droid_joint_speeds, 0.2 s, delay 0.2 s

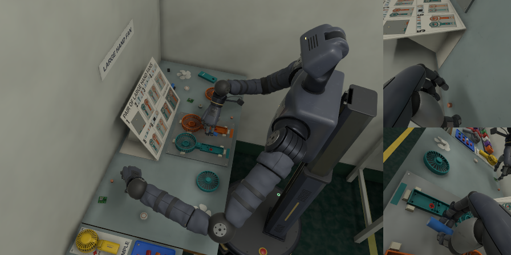R joints 27 26 -46 116 59 -80 -29, 380 -14 68, 1 0 -100, 3 100 0, 13, tips 15 32 124, 23 60 126, 6 60 125, -10 42 56, -22 42 51. L joints 25 54 -22 80 89 -54 -85, 590 400 64, 45 12 -89, -33 94 -4, 32, tips 15 -14 124, 15 -79 125, 6 -43 74, -10 -40 66, -22 -39 59. Torso joints 698. Base. Camera 159 880 1169, 22 -61 -76, -91 -40 6

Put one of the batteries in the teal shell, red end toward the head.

[-0.03, -0.16, -0.26, -0.13, -0.05, 0.06, -0.24, 1.00, 0.000, 0.000, 0.000, 0.000, 0.000, 0.000, 0.000, 0.000, 0.000, 0.000, 0.000, 0.000, 0.000, 0.000, 0.000, 0.64, -0.38, 0.01, -1.18, 0.02, -0.14, -0.88, 0.66, 0.000, 0.000, 0.000, 0.000, 0.000, 0.000, 0.000, 0.000, 0.000, 0.000, 0.000, 0.000, 0.000, 0.000, 0.000, 0.000, 0.000, 0.000, 0.00]
